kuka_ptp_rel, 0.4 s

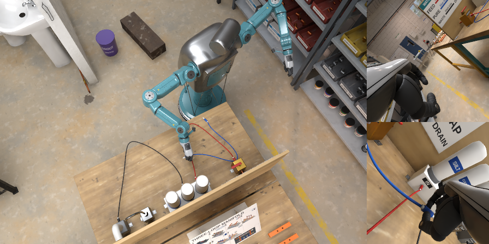R joints 56 97 -47 110 53 -56 42, 495 -564 119, 6 -27 -96, 95 -27 13, 1, tips 17 35 106, 19 57 109, 6 45 62. L joints 38 110 -30 132 79 -19 17, 478 340 179, 36 -5 -93, -81 47 -34, 14, tips 18 -27 106, 17 -67 108, 6 -43 74. Torso joints 202. Base. Camera 897 -825 1897, -32 21 -93, 61 79 -3

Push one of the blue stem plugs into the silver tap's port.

R: PTP_REL {A1 0.04, A2 0.08, A3 0.04, A4 0.24, A5 -0.06, A6 -0.15, A7 0.14}
R: GRIP(0.0)
L: PTP_REL {A1 0.08, A2 0.26, A3 -0.31, A4 -0.04, A5 0.34, A6 0.39, A7 -0.33}
SET_base({forward -12.6, left -115.4, turn_left -0.02})
